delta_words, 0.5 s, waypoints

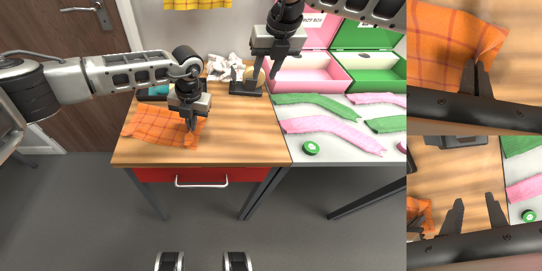R 168 286 439, 0 99 14, 100 0 0, 36. L -37 425 371, 0 100 0, 97 0 -26, 3. Base. Head 0 52. Camera 1249, 0 79 62, 100 0 0

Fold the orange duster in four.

R right 0 tipaway 0 L right 0 tipaway 0 open 47 B500500500 E500502
